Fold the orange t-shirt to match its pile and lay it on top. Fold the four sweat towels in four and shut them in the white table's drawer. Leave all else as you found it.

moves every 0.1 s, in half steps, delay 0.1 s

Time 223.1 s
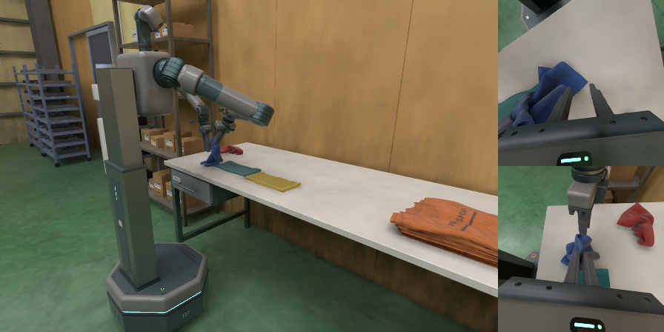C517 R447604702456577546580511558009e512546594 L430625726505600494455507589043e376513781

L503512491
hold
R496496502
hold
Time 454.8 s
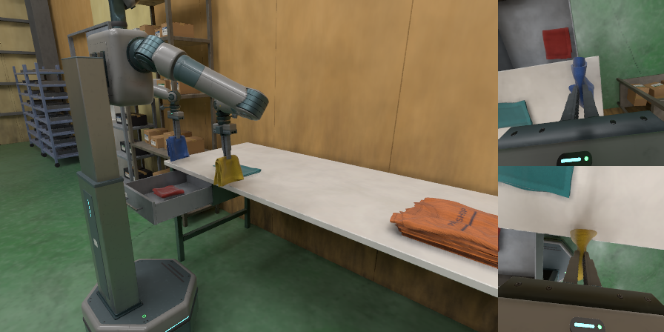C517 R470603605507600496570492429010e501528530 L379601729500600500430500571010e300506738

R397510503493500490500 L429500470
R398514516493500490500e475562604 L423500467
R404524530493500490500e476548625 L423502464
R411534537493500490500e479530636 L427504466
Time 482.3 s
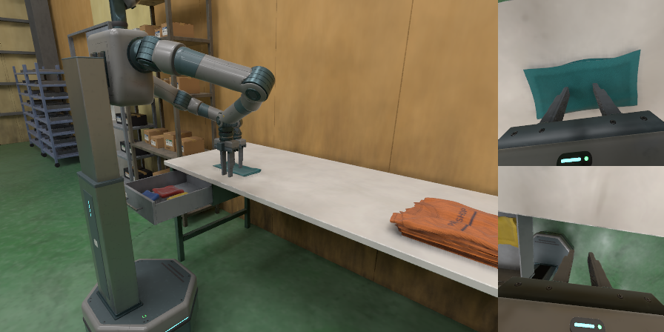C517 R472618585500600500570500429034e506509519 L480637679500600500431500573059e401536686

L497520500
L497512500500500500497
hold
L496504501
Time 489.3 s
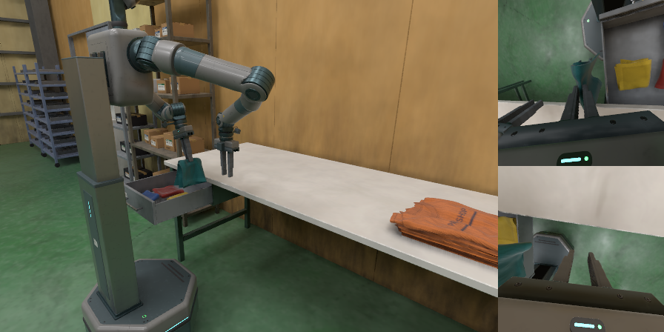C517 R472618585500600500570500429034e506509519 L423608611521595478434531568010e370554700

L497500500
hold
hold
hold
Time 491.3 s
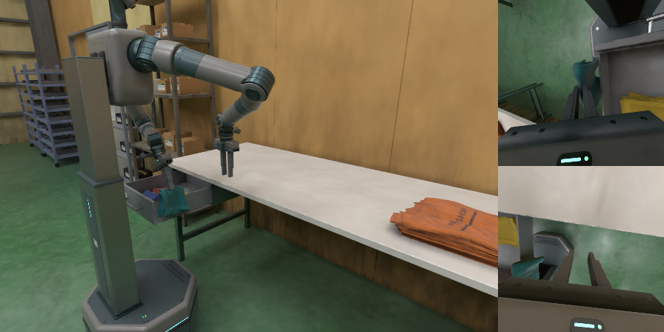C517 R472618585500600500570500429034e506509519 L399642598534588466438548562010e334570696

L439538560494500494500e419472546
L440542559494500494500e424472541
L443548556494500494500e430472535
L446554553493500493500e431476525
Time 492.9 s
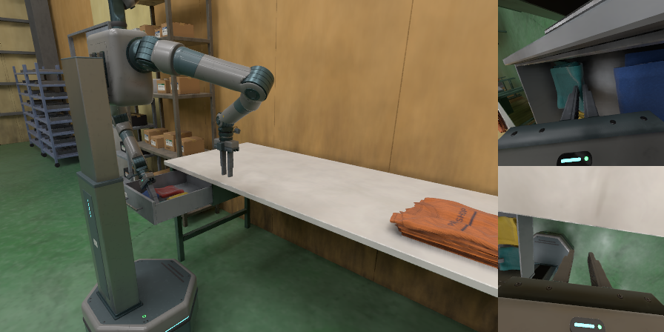C517 R472618585500600500570500429034e506509519 L369675627543579456445562556010e300563703

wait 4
L501500499
hold
hold
hold
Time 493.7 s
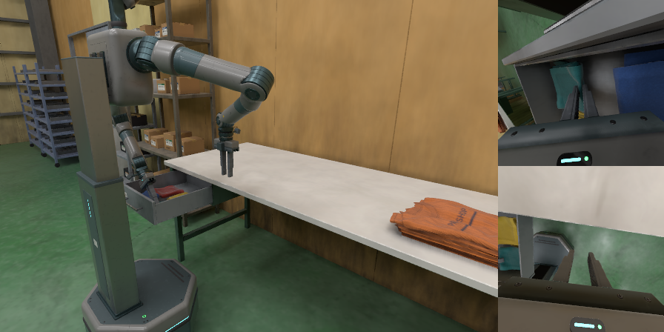C517 R472618585500600500570500429034e506509519 L369676627543579456445562556010e300563703

L499498499501500499520
hold
hold
L499500501
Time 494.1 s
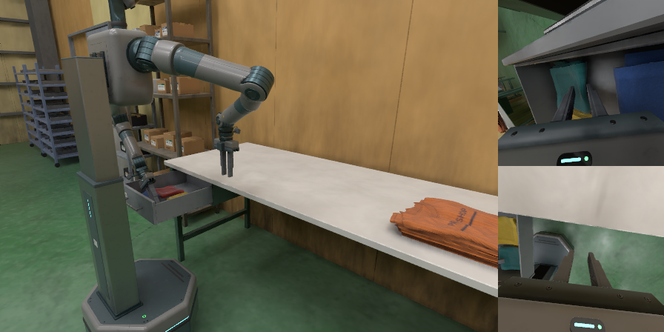C517 R472618585500600500570500429034e506509519 L369676627543579456445562556030e300563702

hold
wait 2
L486478512499500501500
L475456523500500503500
L464432534503502503500e480442555
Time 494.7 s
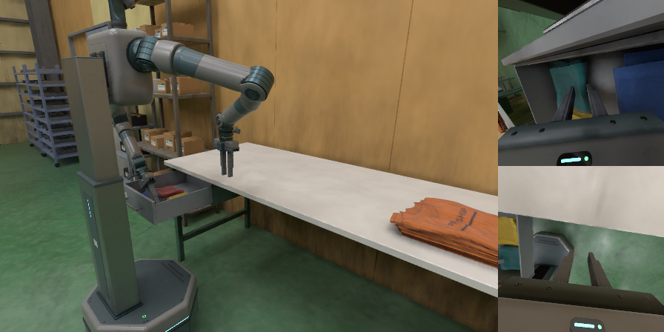C517 R472618585500600500570500429034e506509519 L368674628543579456445562556030e299561705

L457418533509506503500e475434560
L452410526517512500500e477434555
L449410515523518500500e477440544
L452418503527524498500
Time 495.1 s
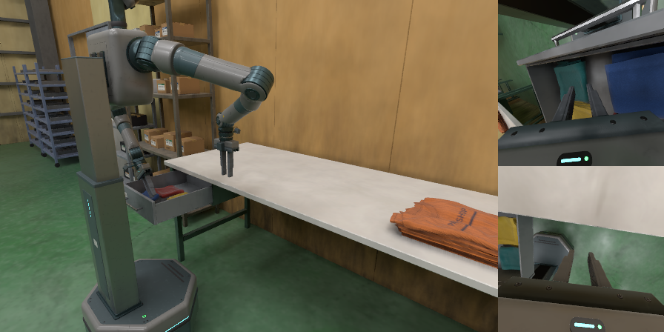C517 R472618585500600500570500429034e506509519 L361660634540582460446557562030e294550714

L456428496530528498500
L460440489530530498500
L464450485530532498500
L466458483527532498500
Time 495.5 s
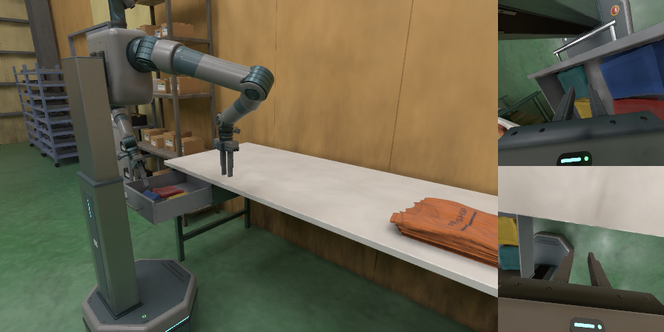C517 R472618585500600500570500429034e506509519 L355650634536587467457547577030e292546717

L467462482527534498497e521504507
L470464482524534498500
L471466481524534498500e517514497
L471470481523534500500e501518487
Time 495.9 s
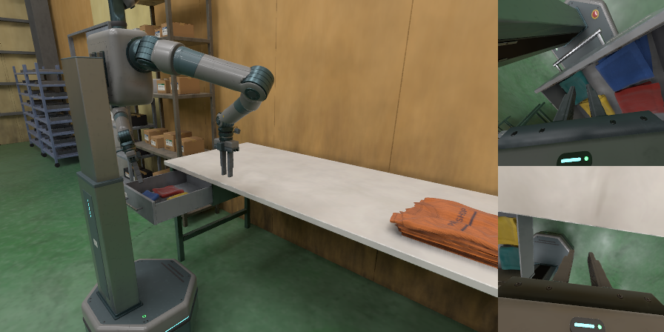C517 R472618585500600500570500429034e506509519 L349643631531592475474534590027e295546717

L470474479523536500500e493522479
L471480478521536501500e500524480
L473484479520536500500e498524479
L477490481517532500500e494522477
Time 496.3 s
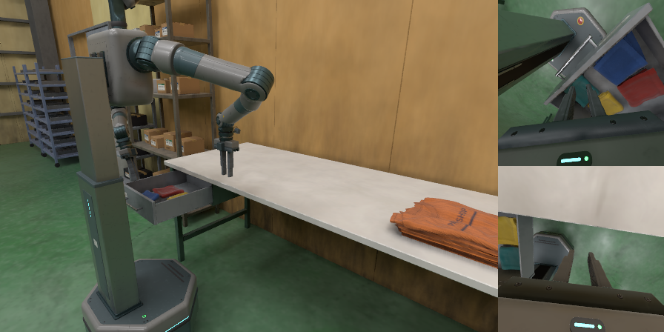C517 R472618585500600500570500429034e506509519 L345638628527594481493521597027e295549715

L481494485513528498500e493518482
L489498489e497510489
hold
hold
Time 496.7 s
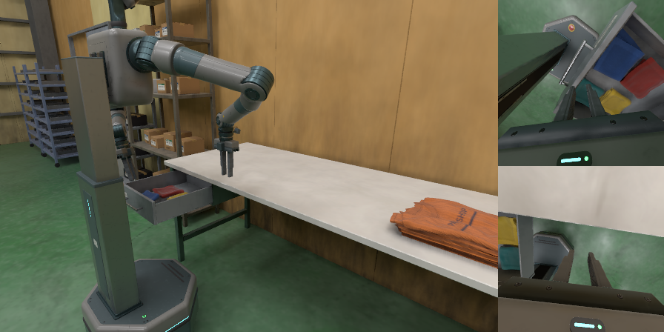C517 R472618585500600500570500429034e506509519 L341637625524596485510513599027e294553711

hold
L489500489506510500500
L478500479511520503497e504524479
L468502469517530503500
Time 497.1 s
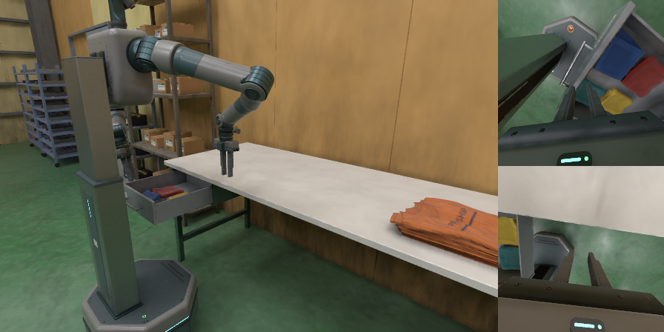C517 R472618585500600500570500429034e506509519 L341637624524596485514512598027e294553711

L466506469520534505500e505542458
L466512469520536505500e504544453
L470516471521538507500e509544453
L476520476521540507500e514542455
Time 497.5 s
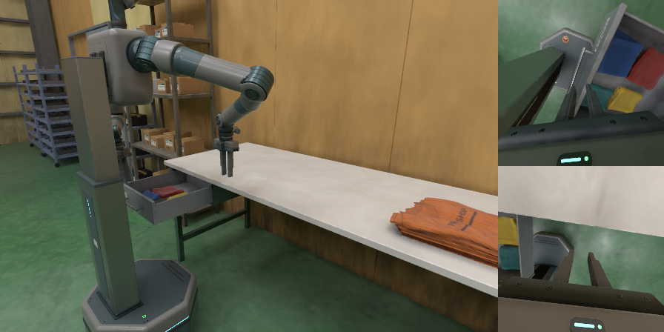C517 R472618585500600500570500429034e506509519 L335638619519598492533502594024e295560704

L480524483520540508500e515538456
L487534487519540510500e525536463
L493544493517538511500e542534468
L497560494517536511500e555532472
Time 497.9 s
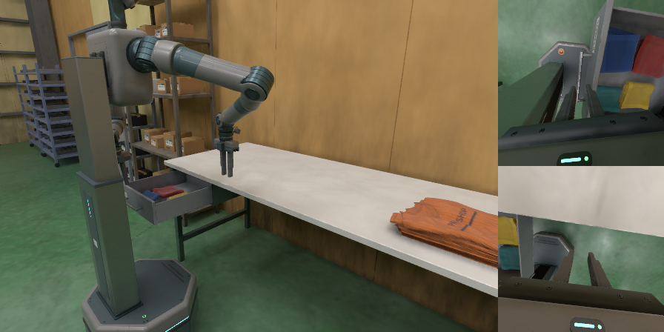C517 R472618585500600500570500429034e506509519 L332643616513599499554493584024e297567697

L499572496516534510500
L500580497511526508500
L500582497507518507500
L500584500504510504500e528516483
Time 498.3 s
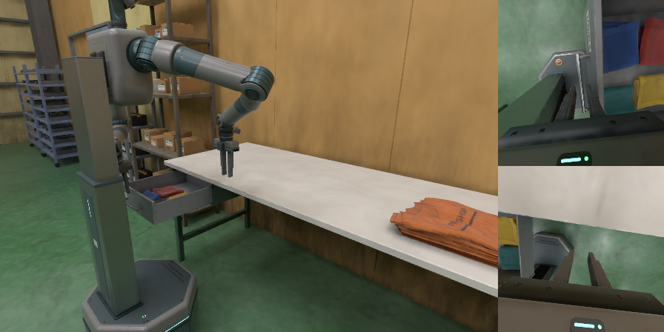C517 R472618585500600500570500429034e506509519 L332655615508600506569490571024e306572692

L501582501
L503572506
L503558506
L501536504
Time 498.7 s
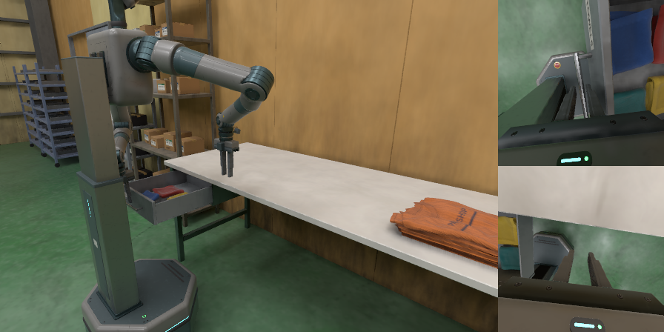C517 R472618585500600500570500429034e506509519 L333670616507600507572490569024e310575688

hold
hold
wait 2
L499500499500500500476
hold
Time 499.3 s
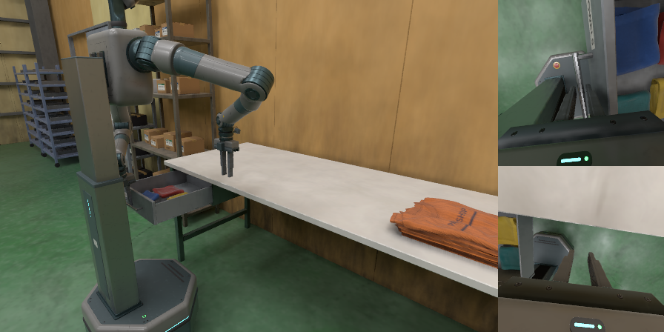C517 R472618585500600500570500429034e506509519 L333672616507600507572490569024e310575688

hold
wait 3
L503500503
L513500513501500499500
L526500525501500496500
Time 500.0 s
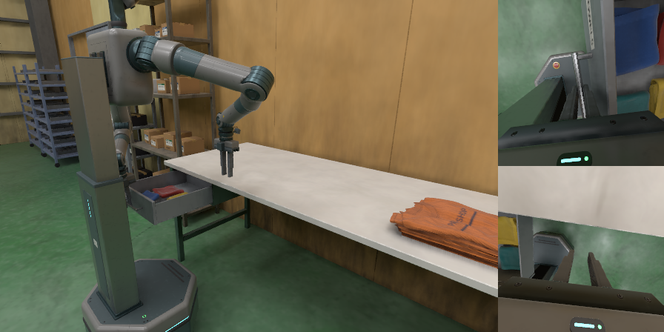C517 R472618585500600500570500429034e506509519 L333672616507600507571490570014e310575688

L540500539504500493500
L553500552507502490500
L556500554508502491500
L556500554510502490500
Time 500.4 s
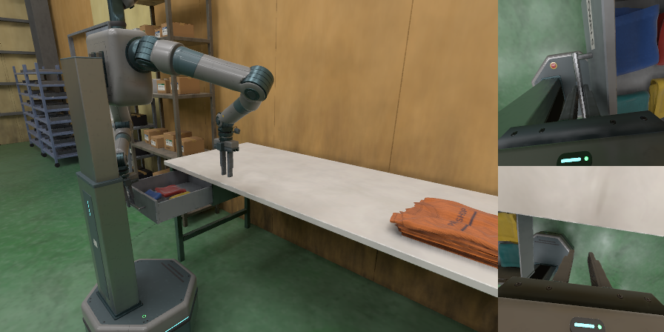C517 R472618585500600500570500429034e506509519 L338672621508599508571488570014e311573691

L556502552510502490500
L557502553508502489500
L557502553508502489500
L557502553508502489500
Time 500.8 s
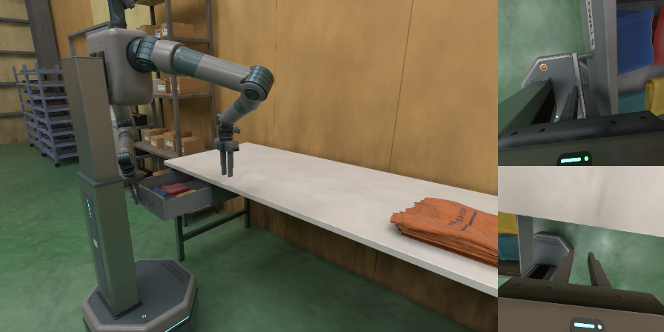C517 R472618585500600500570500429034e506509519 L345672628511599512570484569014e313572693

L559502554510502487500
L559500554511502486500
L557500553513502484500
L557500553514502486500
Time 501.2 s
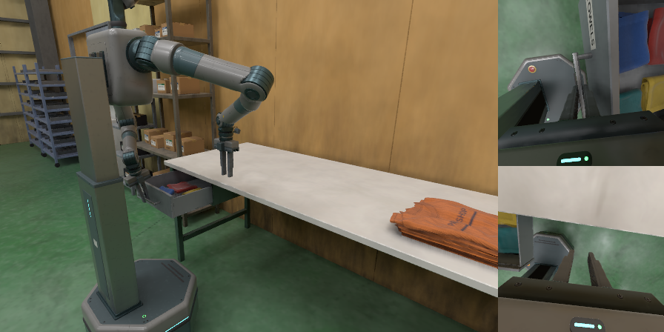C517 R472618585500600500570500429034e506509519 L353672635516597516569477568013e314571696

L557500553514502486500
L559500554513502487500
L559500554511502486500
L559500554513502484500
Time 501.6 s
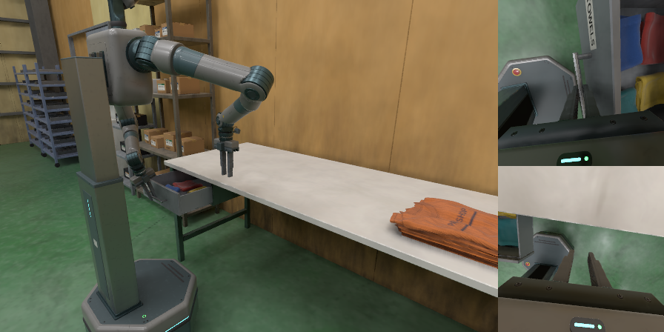C517 R472618585500600500570500429034e506509519 L361672643522595522568469567013e316570697

L557500553513502484500
L557500553514502486500
L557498553514502486500
L560498553514502486500
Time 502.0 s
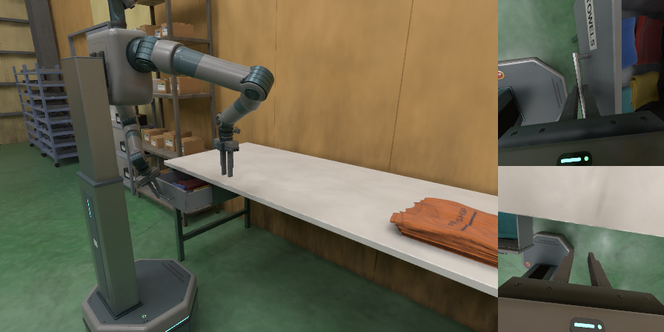C517 R472618585500600500570500429034e506509519 L369672651528592527566461564014e317569698

L560498553514502486500
L559498552513502484500
L559498552513502484500
L557498550513502484500
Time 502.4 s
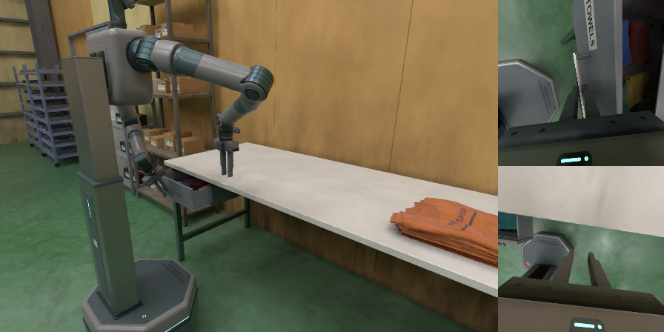C517 R472618585500600500570500429034e506509519 L377672659533588533563453562014e319569699

L559498552513502487500
L557498550513502487500
L559498552513502487500
L554498547513502487500
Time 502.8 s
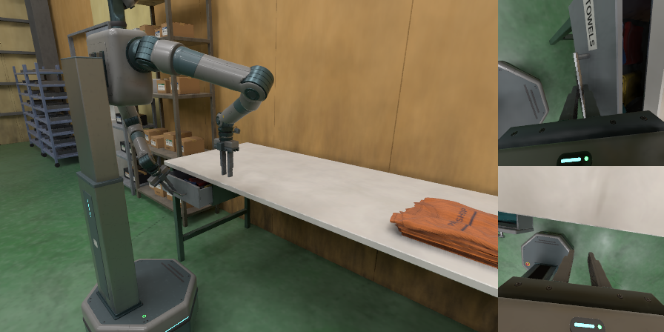C517 R472618585500600500570500429034e506509519 L384672666539584539560445559014e321568699

L549498542511502489500
L537498531508502491500
L526498519
hold
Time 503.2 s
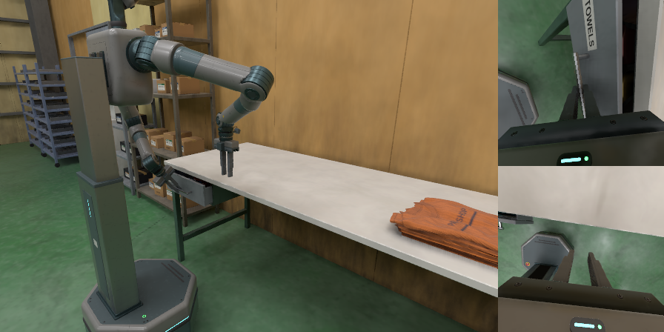C517 R472618585500600500570500429034e506509519 L391672673543579543557439556014e322569699

hold
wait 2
L514496508
L520494511
L523494514504502496500
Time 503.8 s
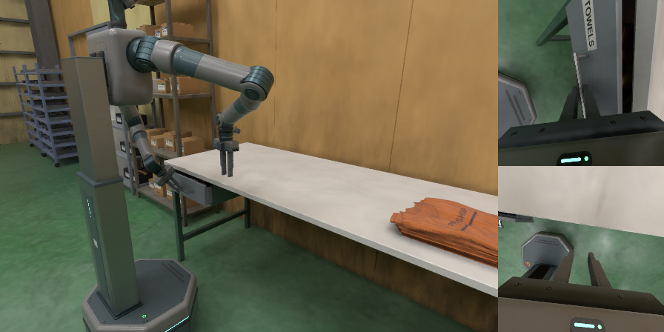C517 R472618585500600500570500429034e506509519 L392672674544579543556438555014e323568699

L524494515
L524494515
L524492515503502494500
L524492515
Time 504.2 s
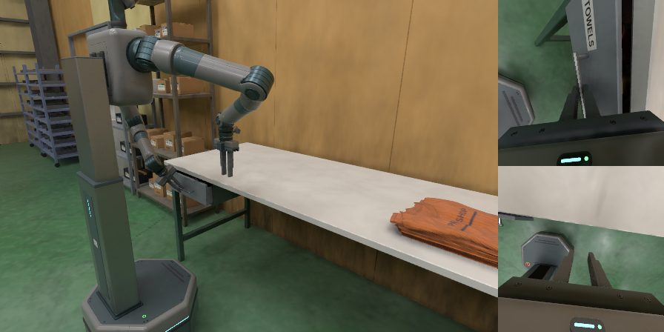C517 R472618585500600500570500429034e506509519 L394672675544578544556438555014e323568700

L523492514504502493500
L524492515
L523492514e516496504
L524492515
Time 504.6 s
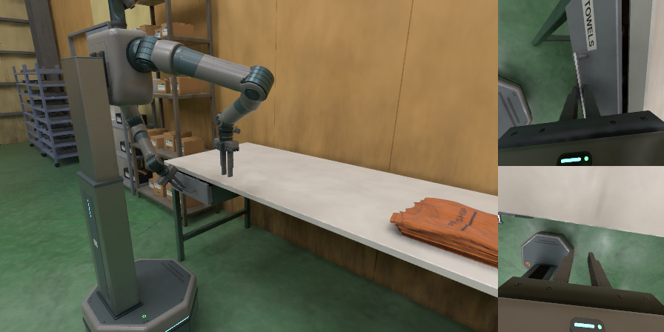C517 R472618585500600500570500429034e506509519 L396672677545577545555437554014e324568700

L524492515504502496500
L524492515
L526492514
L526492514504502493500
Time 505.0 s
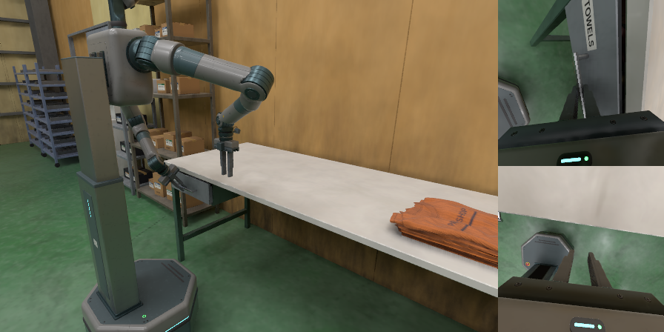C517 R472618585500600500570500429034e506509519 L397672679545577545555436554014e325568700

L526490514
L527490515
L529490517
hold
